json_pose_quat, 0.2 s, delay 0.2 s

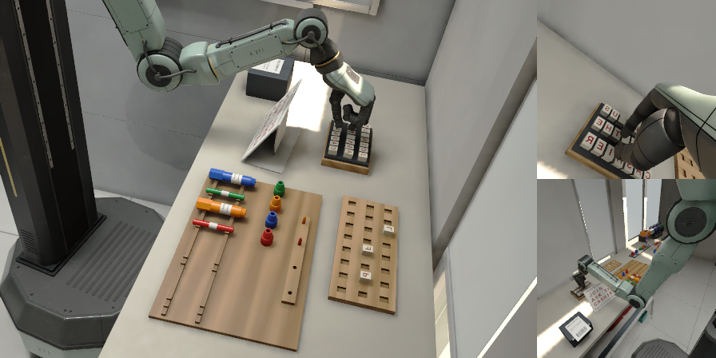R 644 199 71, 0 0 -100, 99 13 0, 3, tips 19 40 149, 21 72 150, 8 53 89, -13 48 79. Base. Camera 767 -869 805, -20 72 -67, 93 36 11
{"arm": {"position": [0.644, 0.199, 0.071], "rotation": [0.000, 0.659, 0.753, 0.001], "gripper": 0.003, "thumb": [0.019, 0.040, 0.149], "index": [0.021, 0.072, 0.150], "middle": [0.008, 0.053, 0.089], "ring": [-0.013, 0.048, 0.079]}, "base": [0.000, 0.000, 0.000]}

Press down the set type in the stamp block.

{"arm": {"position": [0.644, 0.181, 0.057], "rotation": [0.022, 0.658, 0.752, 0.027], "middle": [0.008, 0.052, 0.090]}}
